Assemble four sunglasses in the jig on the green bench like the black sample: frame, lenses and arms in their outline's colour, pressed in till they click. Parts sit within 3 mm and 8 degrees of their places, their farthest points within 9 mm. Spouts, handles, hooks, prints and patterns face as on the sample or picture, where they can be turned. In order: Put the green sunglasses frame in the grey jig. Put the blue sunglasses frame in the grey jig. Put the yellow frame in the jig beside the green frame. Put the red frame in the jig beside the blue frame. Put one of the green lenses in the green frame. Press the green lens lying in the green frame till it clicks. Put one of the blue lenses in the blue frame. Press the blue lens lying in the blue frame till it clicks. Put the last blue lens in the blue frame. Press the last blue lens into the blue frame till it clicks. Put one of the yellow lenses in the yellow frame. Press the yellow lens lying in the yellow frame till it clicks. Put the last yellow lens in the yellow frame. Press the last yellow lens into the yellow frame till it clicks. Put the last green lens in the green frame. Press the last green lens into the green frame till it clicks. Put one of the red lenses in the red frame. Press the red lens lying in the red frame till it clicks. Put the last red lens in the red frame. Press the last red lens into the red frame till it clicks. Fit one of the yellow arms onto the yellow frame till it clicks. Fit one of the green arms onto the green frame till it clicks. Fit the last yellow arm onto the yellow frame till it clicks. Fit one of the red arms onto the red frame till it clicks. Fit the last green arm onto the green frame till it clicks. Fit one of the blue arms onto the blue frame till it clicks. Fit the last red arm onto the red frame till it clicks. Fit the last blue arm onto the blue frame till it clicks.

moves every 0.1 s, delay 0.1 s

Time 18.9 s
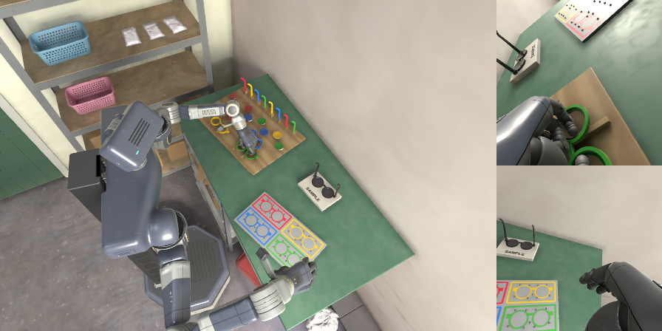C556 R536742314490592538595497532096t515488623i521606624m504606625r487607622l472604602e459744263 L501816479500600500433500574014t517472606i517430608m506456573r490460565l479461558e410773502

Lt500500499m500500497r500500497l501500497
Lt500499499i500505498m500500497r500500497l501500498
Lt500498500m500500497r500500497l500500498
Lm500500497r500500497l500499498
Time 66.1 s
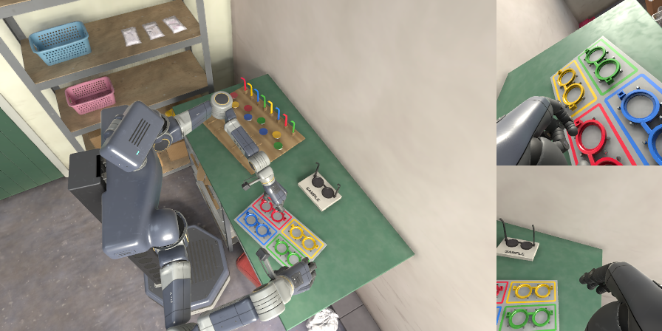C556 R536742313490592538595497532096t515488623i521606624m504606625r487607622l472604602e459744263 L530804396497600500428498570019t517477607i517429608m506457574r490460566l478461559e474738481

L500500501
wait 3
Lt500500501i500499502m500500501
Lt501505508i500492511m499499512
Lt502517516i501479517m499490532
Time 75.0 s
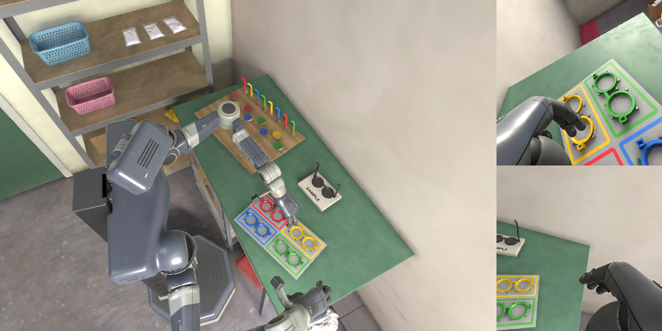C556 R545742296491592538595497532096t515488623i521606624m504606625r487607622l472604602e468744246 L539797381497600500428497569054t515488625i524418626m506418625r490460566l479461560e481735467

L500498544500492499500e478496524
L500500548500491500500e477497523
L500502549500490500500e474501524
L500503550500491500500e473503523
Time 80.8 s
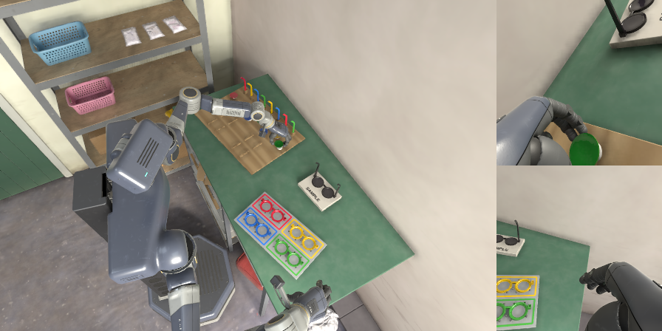C556 R545742296491592538595497532096t515488623i521606624m504606625r487607622l472604602e468744246 L542806483500600500400500508042t515483624i524426625m506426625r490460564l478461558e439741493

L502490455500511500500e513496497
L502496449499512500500t501496500l501500499e515497496
L502499447499513500500e517498495
L502499447500513500500e521500493
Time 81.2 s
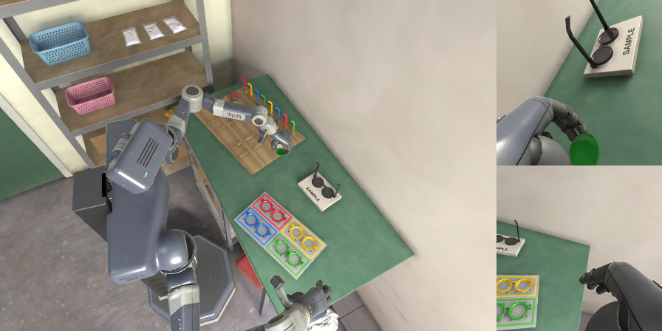C556 R545742296491592538595497532096t515488623i521606624m504606625r487607622l472604602e468744246 L543802462500600500403500524041t515483624i524426625m506426625r490460564l479461557e445739491

L502499447500513500500e521502492
L502499446499513500500e524501490
L502499447499513500500e526501488
L502499447500513500500e527502486
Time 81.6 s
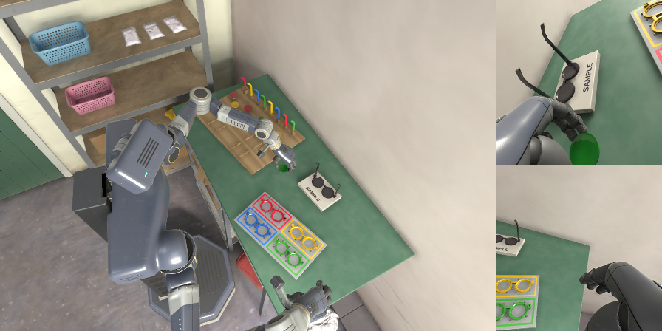C556 R545742296491592538595497532096t515488623i521606624m504606625r487607622l472604602e468744246 L545802438499600500410500543041t515483624i524426625m506426625r490460563l479461557e456739487

L502499447500513499500e529502483
L501500447500513499500e529503481
L501500447500513500500e529503479
L502499447499513500500e529505476
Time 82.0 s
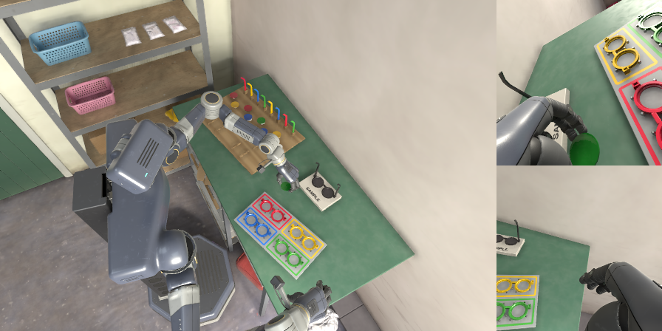C556 R545742296491592538595497532096t515488623i521606624m504606625r487607622l472604602e468744246 L546802414500600500421500561041t515483624i524426625m506426625r490460563l479461557e469740479

L502499447499514500500e529506473
L502499448500513500500e529504470
L502499448500513499500e527505468
L502498447499513499500e526505465
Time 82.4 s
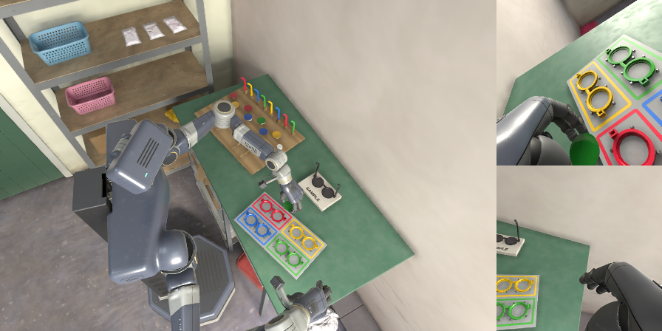C556 R545742296491592538595497532096t515488623i521606624m504606625r487607622l472604602e468744246 L548802390499600500435499576041t515483624i524426625m506426625r490460563l479461557e481742466

L501499447499513500500e524504463
L501499448500513499500
L502499448500513499500
L501500449500512500500
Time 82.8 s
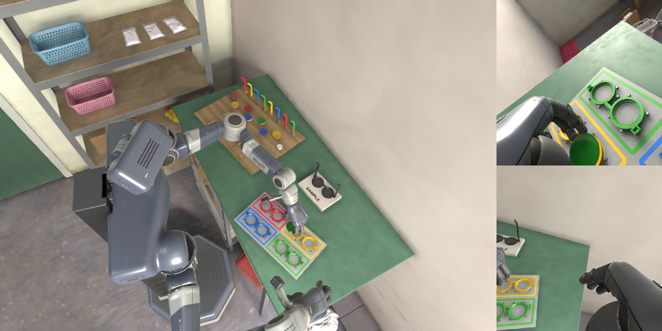C556 R545742296491592538595497532096t515488623i521606624m504606625r487607622l472604602e468744246 L549802366500600500452500588041t515483624i524426625m506426625r490460563l479461557e492744448

L501501451500512500500e514505452
L501505457499511499500e510505456
L501509465499509499500
L500512481
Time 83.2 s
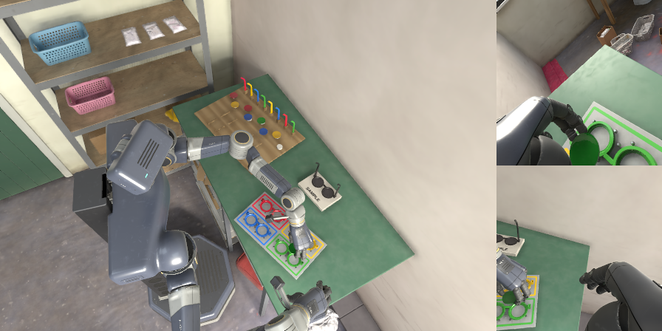C556 R545742296491592538595497532096t515488623i521606624m504606625r487607622l472604602e468744246 L551804346500600500468500595041t515482624i524426625m506426625r490460563l479461557e496747429

L499512495
L499507501
hold
hold
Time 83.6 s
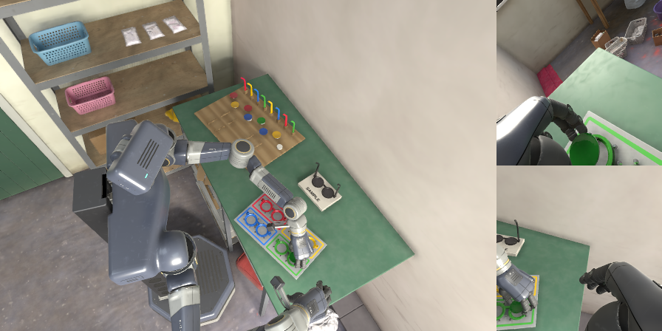C556 R545742296491592538595497532096t515488623i521606624m504606625r487607622l472604602e468744246 L551808342500600500470500595041t515482624i524426625m506426625r490460563l479461557e496749427

hold
L498503501
L498507501
L498508501
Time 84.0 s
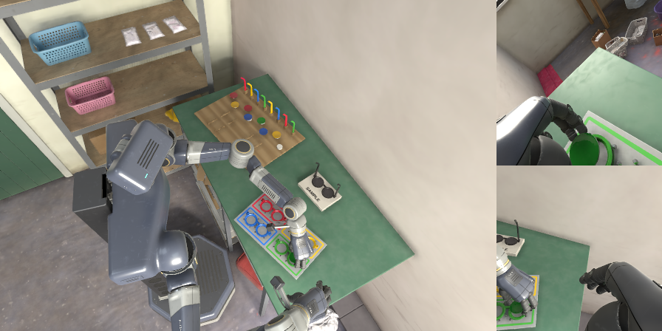C556 R545742296491592538595497532096t515488623i521606624m504606625r487607622l472604602e468744246 L551809342500600500470500595041t515482624i524426625m506426625r490460563l479461557e496750427

L498506500500501500500t500498500i500501500m500501500
L498503500t500499500m500501500
Lt500501500i500499500m500499500
Lt500502500i500498500m500498500
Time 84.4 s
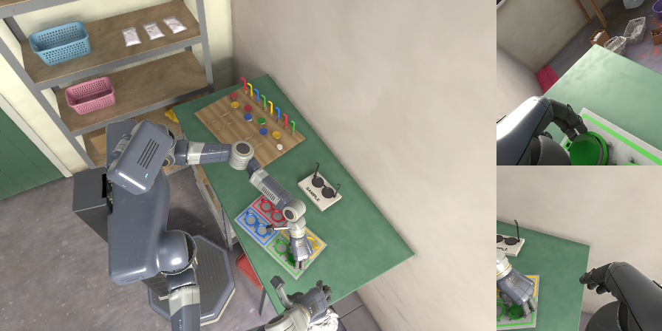C556 R545742296491592538595497532096t515488623i521606624m504606625r487607622l472604602e468744246 L551812342500600500471500596042t515483625i524426625m506426625r490460563l479461557e496752426

Lt500503500i500496500m500496500
Lt500503500
Lt500502500i500497500m500497500r500500501l500500501
Lr500500502l500500502
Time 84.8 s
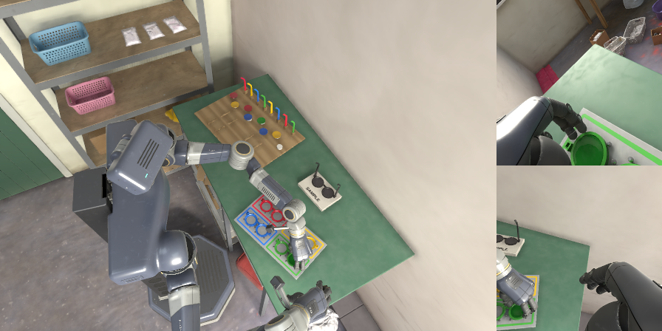C556 R545742296491592538595497532096t515488623i521606624m504606625r487607622l472604602e468744246 L551812342500600500471500596049t515486625i524422625m506422625r490460564l479461557e496752426

Lt500499500
hold
Lr500500501l500500501
hold
Lt500499500
L499497501t500497500i499501500m500501500r500500499l500500499
L499496501i500503500m500503500r500499500l501500500
Lt500489500i500512500m500511500
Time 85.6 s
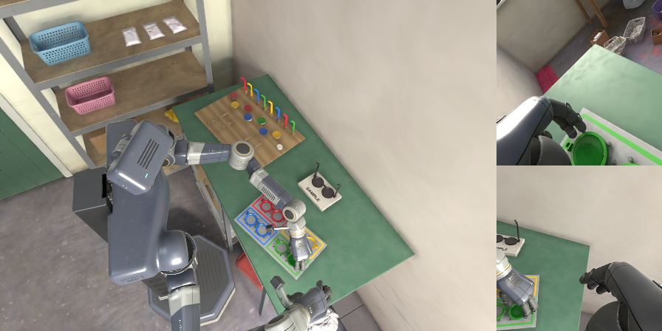C556 R545742296491592538595497532096t515488623i521606624m504606625r487607622l472604602e468744246 L551811342500600500471500596047t515484625i524422625m506421625r490460566l478461559e496751426

L498498501t500488500i500512500m500512500r500500501l500500501
Lt500488500i500512500m500512500
Lt500498500i500501500m500501500r500500499l500500499
L499499500t500499500i500502500m500501500r500500498
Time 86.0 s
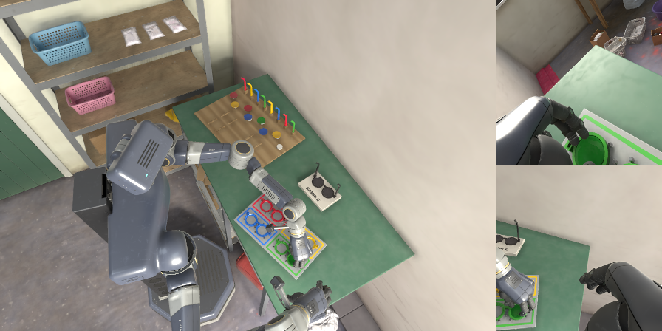C556 R545742296491592538595497532096t515488623i521606624m504606625r487607622l472604602e468744246 L551810342500600500471500596022t515471625i524435625m506435625r490460566l479461560e496751427

Lm500501500r499500500l501500500
Lt500498499i500503500r500500499l500500499
Lt500497500m500503500r500500501l500500501
Lt500497500m500501500l500501500
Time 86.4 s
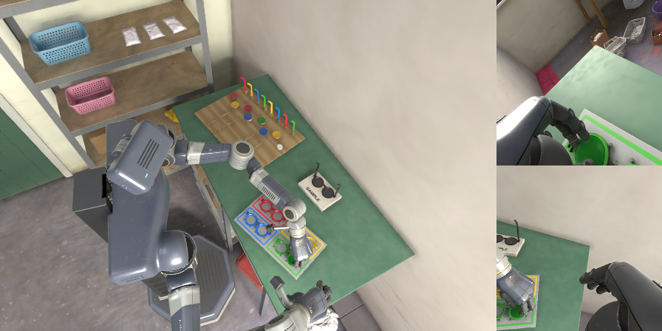C556 R545742296491592538595497532096t515488623i521606624m504606625r487607622l472604602e468744246 L551810342500600500471500596019t515471624i524436625m506436625r490460565l479461559e496751426

Lt500498500r500500499l500500499
Lm500501500r500500501l501500500
Lr500500501l500500501
Lr500500501
Lt500501500
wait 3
L498499502
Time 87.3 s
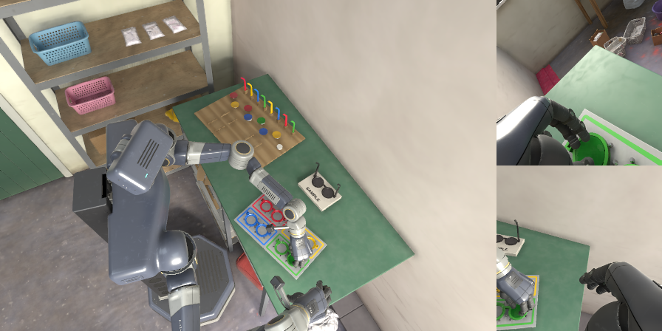C556 R545742296491592538595497532096t515488623i521606624m504606625r487607622l472604602e468744246 L551810342500600500471500596017t515469624i524437625m506437625r490460566l478461560e496751426

hold
hold
hold
L500504500
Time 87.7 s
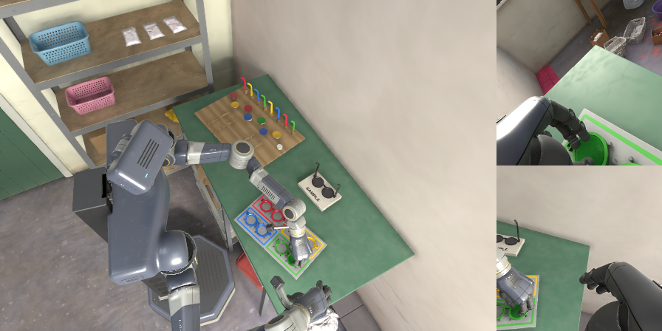C556 R545742296491592538595497532096t515488623i521606624m504606625r487607622l472604602e468744246 L551810342500600500471500596017t515469624i524437625m506437625r490460566l478461560e496751427

L500508500
L499510500
L499512501t500499500
L499516501
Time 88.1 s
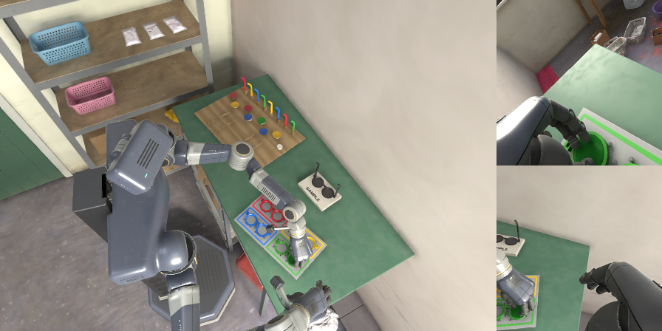C556 R544742296491592538595496532096t515488623i521606624m504606625r487607622l472604602e468744246 L551812342500600499471501596018t515470624i524438625m506438625r490460566l478461560e495752426

L499519502501500500500e499506496
L499520502t500497500m501498501
hold
Lt500496500i500498501
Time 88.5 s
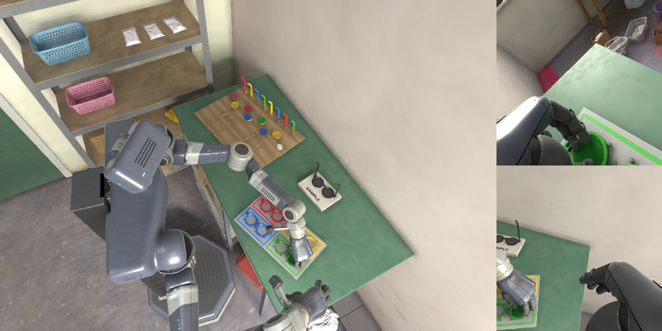C556 R544742296491592538595496532096t515488623i521606624m504606625r487607622l472604602e468744246 L551812342500600499470501595018t515471624i524439625m506438625r490460566l478461560e495752424

hold
Lt499495500i500497501m500498501
hold
L498519502i500496501m500497501
L498514502t500494499
L499509502
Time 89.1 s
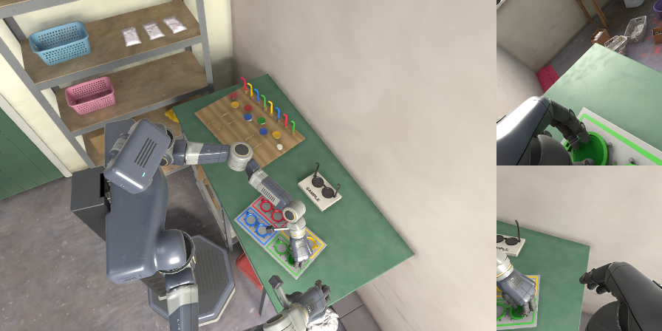C556 R544742296491592538595496532096t515488623i521606624m504606625r487607622l472604602e468744246 L551812342500600500470500596018t515470625i523438625m506437625r490460566l478461560e496751425

L499504501
L499498501t499499500i500493501m500494501
L498492501t499509499i500483500m500484500
L498485503499499500500t500520500i499478499m500480499
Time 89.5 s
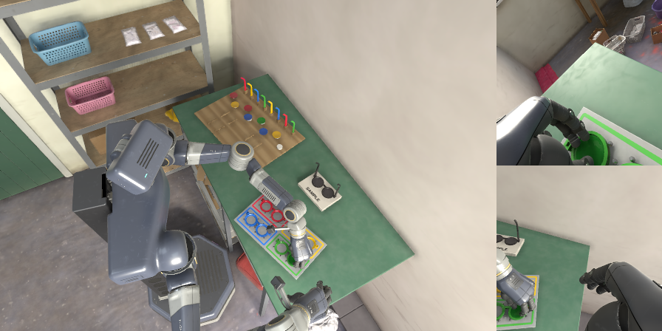C556 R545742296490592538595497532096t515488623i521606624m504606625r487607622l472604602e468744246 L551811342500600500471500596025t515470624i524430626m507430626r490460566l478461560e496751426

L496480513499496500500i500487499m500488499
L494478525500493499500i500497500e499484530
L493485538500489499500m500501500e495484541
L492493547500486500500e489488547
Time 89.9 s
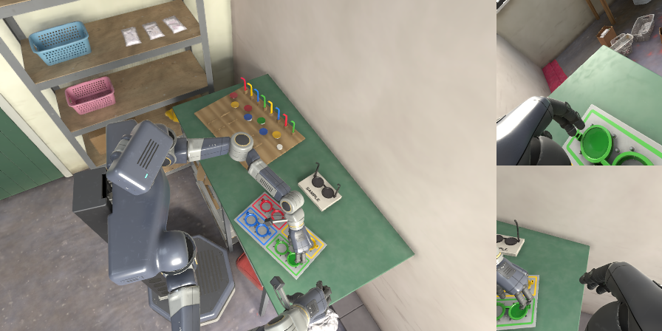C556 R545742296491592538595496532096t515488623i521606624m504606625r487607622l472604602e468744246 L549803352501600500461500592054t515487624i523418625m507418625r490460566l478461560e494745439

L492497551500485501500e485492546
L491499552500485501500e482492544
L490500553500485500500e479492542
L491499553500484500500e476491540
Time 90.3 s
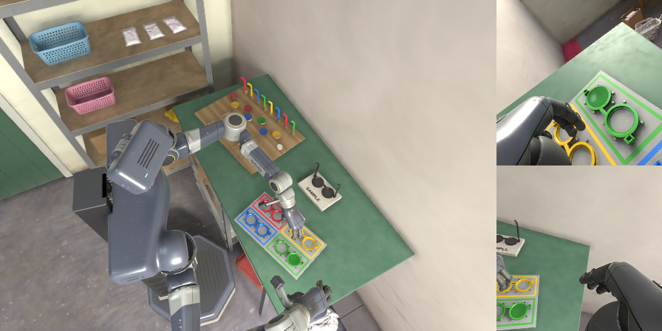C556 R545742296491592538595497532096t515488623i521606624m504606625r487607622l472604602e468744246 L546802375500600500440500580054t515488624i523419626m507419625r490460566l478461560e486741460

L491499553500484500500e474490537
L490499553500484500500
L491499553500485501500
L491499553501485501500e471492527
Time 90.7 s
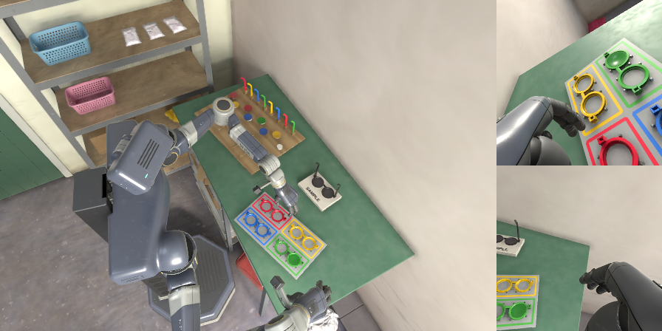C556 R545742296491592538595497532096t515488623i521606624m504606625r487607622l472604602e468744246 L542802399500600499422501563054t515488624i523419626m507419625r490460566l478461560e473738476

L491499553501484500500e470491525
L491499553500484500500e468494523
L490499553500484500500e467497521
L490500553500485500500e468495517
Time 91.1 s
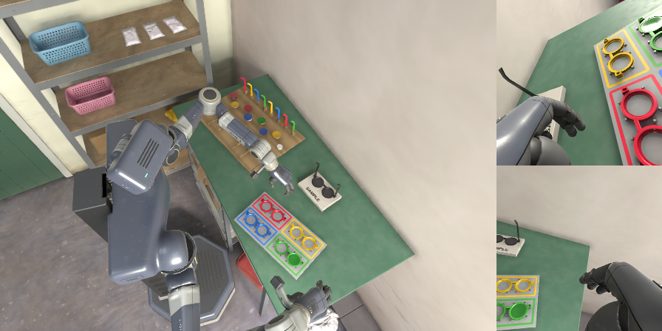C556 R545742296490592538595497532096t515488623i521606624m504606625r487607622l472604602e468744246 L538802422500600500409501542054t515488624i523419626m507419625r490460566l478461560e458735486

L491500553500485500500
L491499552500484500500
L491499552501484501500e471498510
L491499553501484501500e473495508
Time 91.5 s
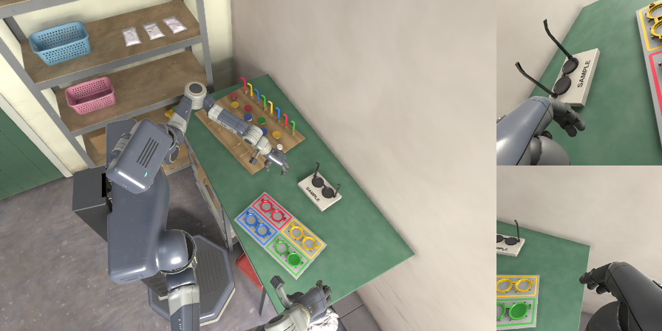C556 R545742296491592538595497532096t515488623i521606624m504606625r487607622l472604602e468744246 L534802446500600500402500519054t515488624i523419626m507419625r490460566l478461560e443733492

L491499553500484500500e475495506
L491499553500485500500e476497505
L491500553500485500500e477500504
L492499553500484500500e482498502
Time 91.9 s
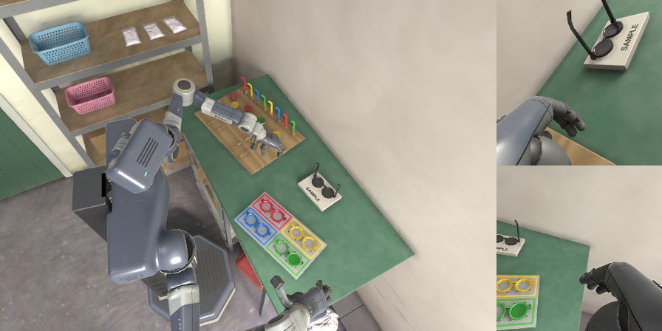C556 R545742296491592538595497532096t515488623i521606624m504606625r487607622l472604602e468744246 L530802469500600499400500495054t515488624i523419626m507419625r490460566l478461560e432732495

L492499552501484500500
L491498552501484500500
L491499552500484500500e488500501
L491501550500485500500e493499500
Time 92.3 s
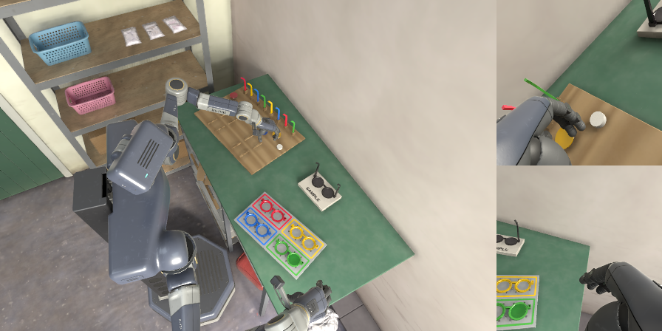C556 R545742296491592538595497532096t515488623i521606624m504606625r487607622l472604602e468744246 L526801493500600500405500470054t515488624i523419626m507419625r490460566l478461560e425732495

L492503545500487500500e496502501
L493505538501489500500e498506501
L495509523501493500500e501506501
L497514507e502508501
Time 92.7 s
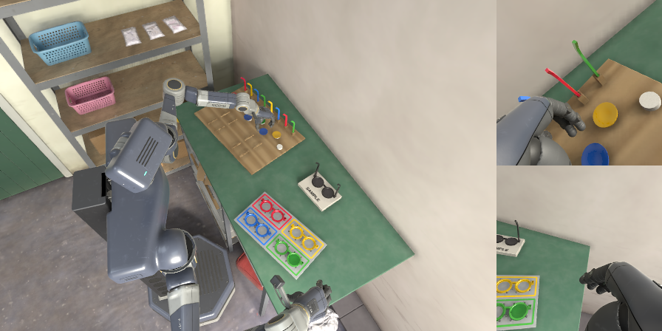C556 R545742297490592538595497532096t515488623i521606624m504606625r487607622l472604602e467744246 L523804509500600500411500455054t515488624i523419626m507419625r490460566l478461560e423734495

L500507501e502504500
hold
hold
hold
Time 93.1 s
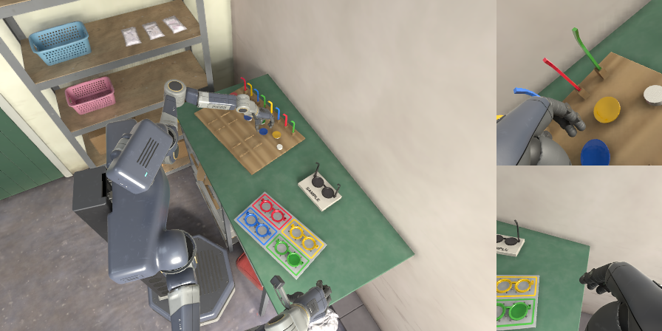C556 R545742296491592538595497532096t515488623i521606624m504606625r487607622l472604602e468744246 L524806509500600500411500455054t515488624i523419626m507419625r490460566l478461560e424735495

hold
hold
L499500499
hold
L499500499
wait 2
L499505499
L499511499
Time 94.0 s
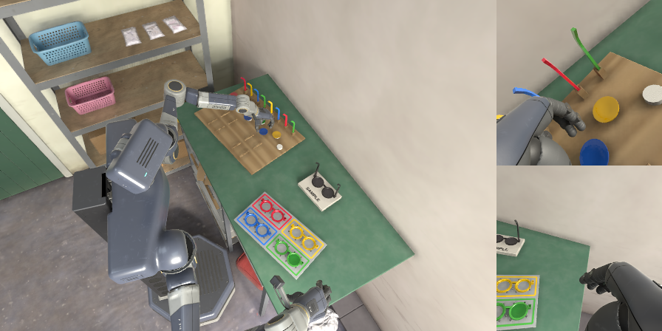C556 R545742296491592538595497532096t515488623i521606624m504606625r487607622l472604602e468744246 L524806509500600500411500455054t515488624i523419626m507419625r490460566l478461560e424735495

L499513500
L499512500
L499507500
hold
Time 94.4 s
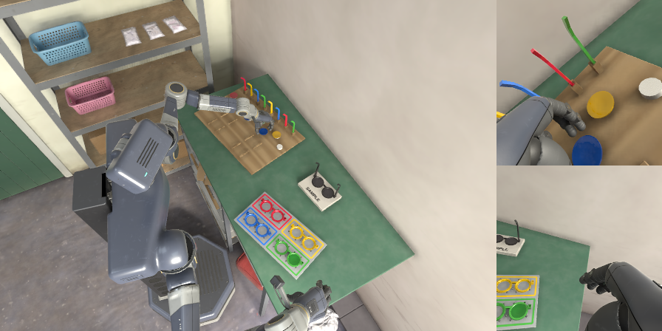C556 R545742296491592538595497532096t515488623i521606624m504606625r487607622l472604602e468744246 L524812509500600500411500455054t515488624i523419626m507419625r490460566l478461560e424739495

hold
Lt500496500i500504500m500504500
Lt500495500i500505500m500505500
Lt500495500i500505500m500505500
Lt500496500i500505500m500505500
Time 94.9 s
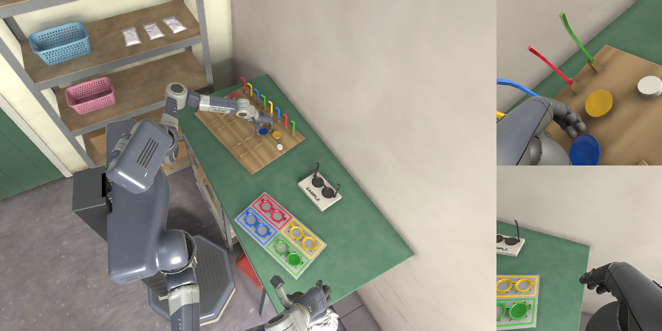C556 R545742296491592538595497532096t515488623i521606624m504606625r487607622l472604602e468744246 L524812509500600500411500455046t515484624i523423626m507423625r490460566l478461560e424739495

Lt500501500i500501500m499500500
Lt500499500i500501500m500501500r500500499l501499499
Lt500497500i500501500r500500498l501499498
Lt500497500
Li500502500m500501500r500500498
Lm500502500l500500499
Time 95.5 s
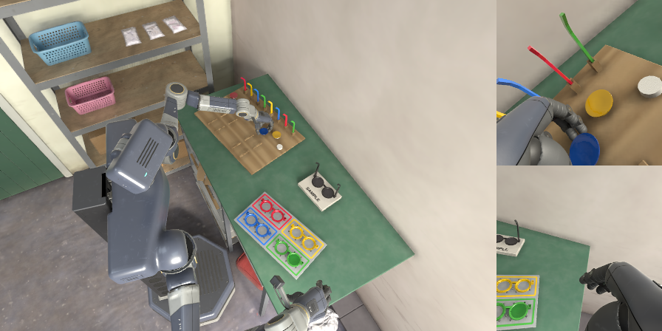C556 R545742296491592538595497532096t515488623i521606624m504606625r487607622l472604602e468744246 L524812509500600500411500455042t515482625i524425626m506425625r490460564l479460558e424739495

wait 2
L499493500t500497500m500501500
L499486498e499489501
L498479490500503499500
L498476479500508500500
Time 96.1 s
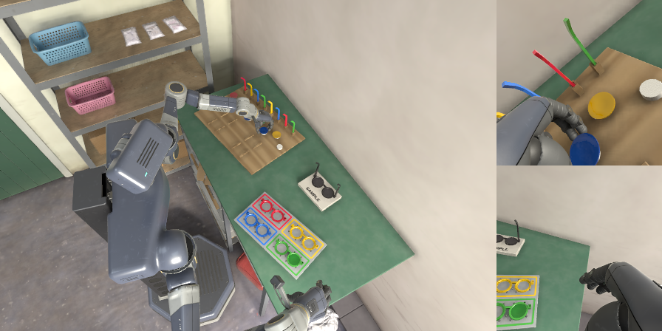C556 R545742296491592538595497532096t515488623i521606624m504606625r487607622l472604602e468744246 L524808508500600500411500455042t515482625i524425626m506425625r490460563l479460557e423735495

L498482466500512500500
L498492456500516500500e497495500
L497497453500518500500e499496500
L497499451500518500500e502500500
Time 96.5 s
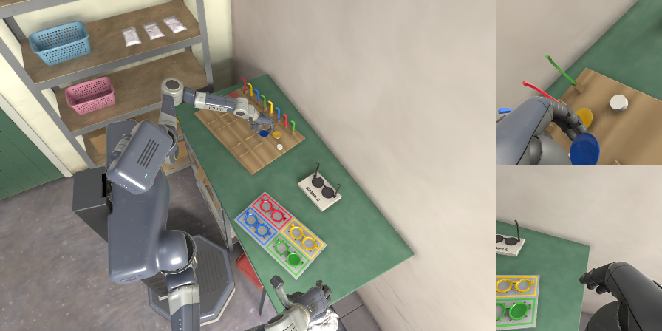C556 R545742296491592538595497532096t515488623i521606624m504606625r487607622l472604602e468744246 L523802492500600501403500475042t515482625i524425626m506425625r490460563l479460557e421732495

L497500450499519500500e504502500
L497500450499519500500e507502500
L497500450500518500500e510501500
L497500449500519500500e515502499
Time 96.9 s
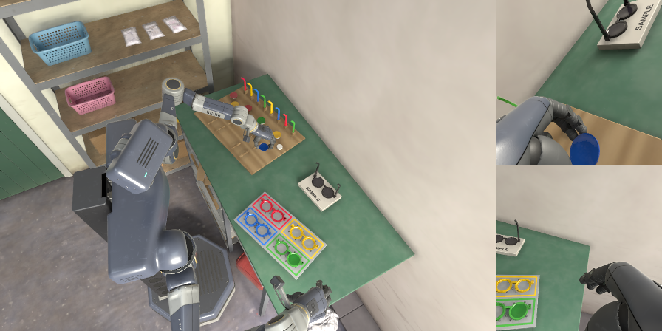C556 R545742296491592538595497532096t515488623i521606624m504606625r487607622l472604602e468744246 L522802470500600500400500503042t515482625i524425626m506425625r490460563l479460557e424732495

L497499450500519500500e516503499
L498499451499518500500e520504498
L497499450499518500500e522505497
L497500450500519500500e524503497
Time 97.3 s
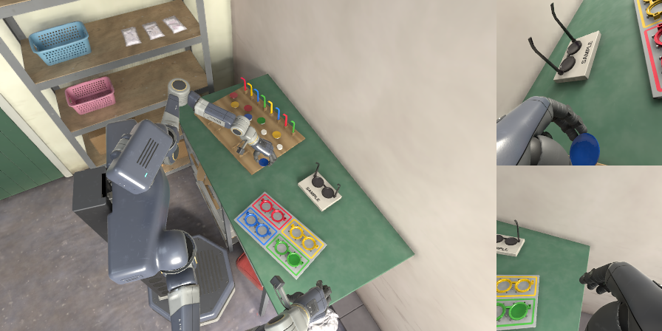C556 R545742296491592538595497532096t515488623i521606624m504606625r487607622l472604602e468744246 L522802448500600500405500531042t515482625i524425626m506425625r490460563l479460557e432733494

L497499451500519500500e527503495
L497499450499518500500e529504493
L497500450499518500500e532506491
L497500451500519500500e534505489
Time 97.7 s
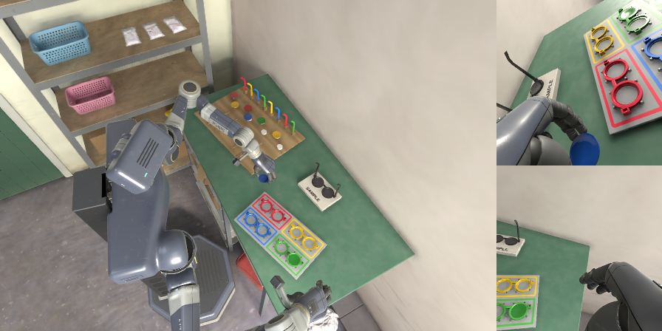C556 R545742296491592538595497532096t515488623i521606624m504606625r487607622l472604602e468744246 L521802425500600500418500557042t515482625i524425626m506425625r490460563l479460557e445735492

L497499451500519500500e535506486
L497499451500518500500e536507483
L497499451499518500500e536507480
L497500450499518500500e537507476
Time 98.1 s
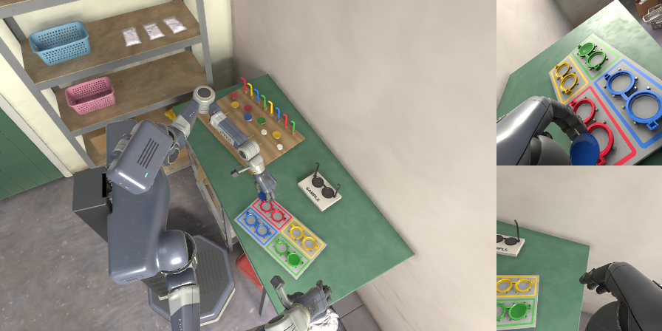C556 R545742296491592538595497532096t515488623i521606624m504606625r487607622l472604602e468744246 L520802403500600501438499578042t515482625i524425626m506425625r490460563l479460557e462737484

L497500451500518499500e536508473
L497501453500518499500e533509472
L497505458499516500500e528511473
L497509466499513500500
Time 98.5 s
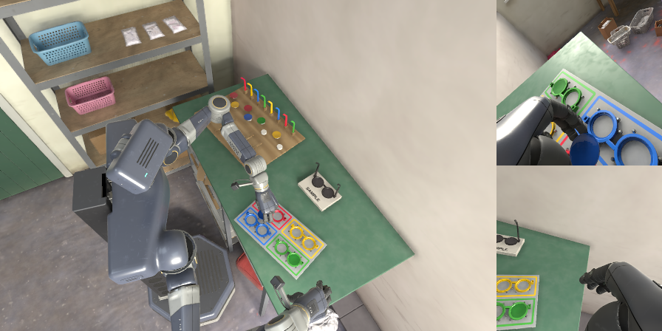C556 R545742296491592538595497532096t515488623i521606624m504606625r487607622l472604602e468744246 L520803381500600500462500592042t515482625i524425626m506425625r490460563l479460557e476741472

L498512481500507500500
L498513495
L498508501
hold
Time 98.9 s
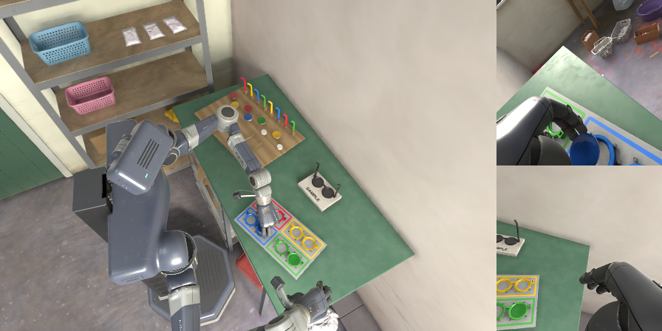C556 R545742296491592538595497532096t515488623i521606624m504606625r487607622l472604602e468744246 L519808374500600501471499596042t515482625i524425626m506425625r490460563l479460557e480745468

hold
hold
L499503500
L498507500t501498499
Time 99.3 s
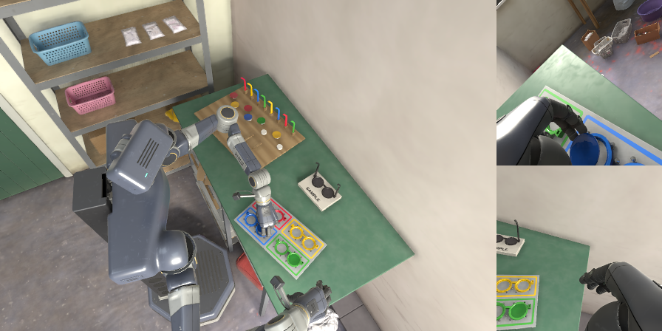C556 R545742296491592538595497532096t515488623i521606624m504606625r487607622l472604602e468744246 L519808374500600500470500595042t515482625i524425626m506425625r490460563l479460557e480745468

L498508500
L498507501t501498500
Lt500499500i500501500m500501500
Lt499501501i500499500m500499500
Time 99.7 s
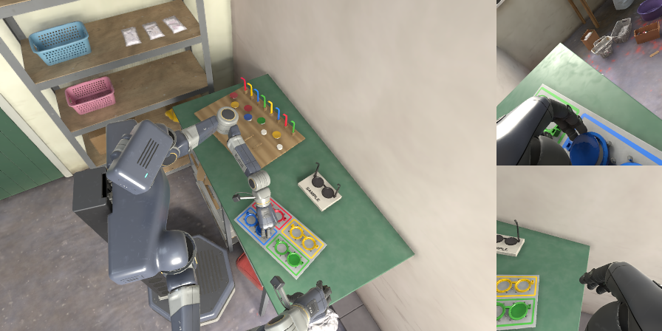C556 R545742296491592538595497532096t515488623i521606624m504606625r487607622l472604602e468744246 L519812374500600500470500595042t516483624i524425626m506425625r490460563l479460557e479747468

Lt499502500i500497500m500497500
Lt500503500i500496500m500496500
Lt500503500i500495500m500496500
Lt500502500i500497500r500500501l500500501
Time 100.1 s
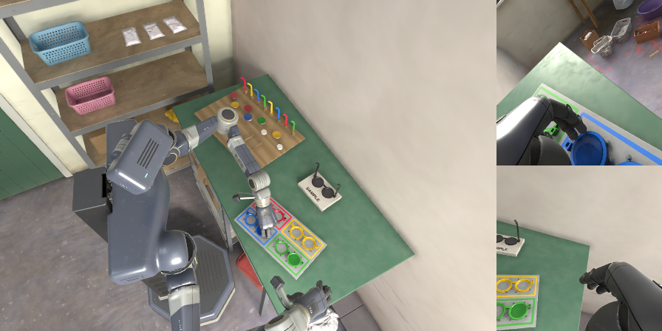C556 R545742296491592538595497532096t515488623i521606624m504606625r487607622l472604602e468744246 L519812374500600500470500595048t515485625i524422626m506422626r490460563l479460557e479747468

Lr500500502
Ll500500502
Li500501500
Lr500500501
Lt500499500
L499499500m500501500
L499498500t500497499i500502499r500500499l500500499
